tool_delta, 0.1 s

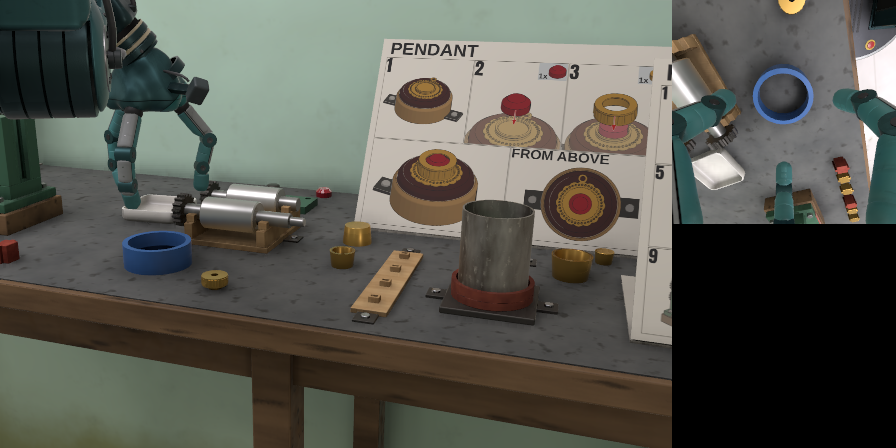R -221 213 858, 0 100 0, -93 0 -37, 100, tips 0 -58 152, 51 29 152, -50 29 152. Base. Camera 317, 0 29 96, 100 -1 0

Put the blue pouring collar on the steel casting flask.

R500500507500500500501t500500500i500500500m500500500 B500500500
